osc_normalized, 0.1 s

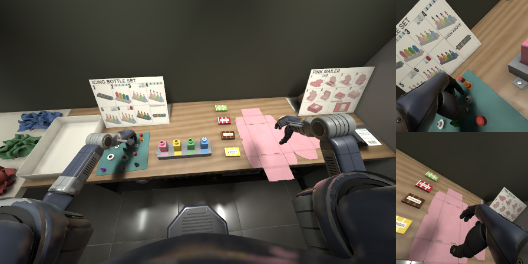R 411 -401 217, 0 0 -100, 97 -26 0, 68, tips 15 5 125, 24 88 125, 6 89 125, -10 41 66, -21 39 60. L 518 336 46, -1 0 -100, -99 16 1, 14, tips 15 -27 124, 15 -68 126, 7 -43 74, -10 -41 66, -21 -39 59. Base. Camera 105 -5 712, 57 -4 -82, -7 -100 0

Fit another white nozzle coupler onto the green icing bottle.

[0.000, 0.000, 0.000, 0.000, 0.000, 0.000, -0.42, 0.000, 0.000, 0.000, 0.000, 0.000, 0.000, 0.000, 0.000, 0.000, 0.000, 0.000, 0.000, 0.000, 0.000, 0.000, 0.000, 0.001, -0.004, 0.000, 0.000, 0.000, 0.71, 0.000, 0.000, 0.000, 0.000, 0.000, 0.000, 0.000, 0.000, 0.000, 0.000, 0.000, 0.000, 0.000, 0.000, 0.000, 0.000, 0.000, 0.000]
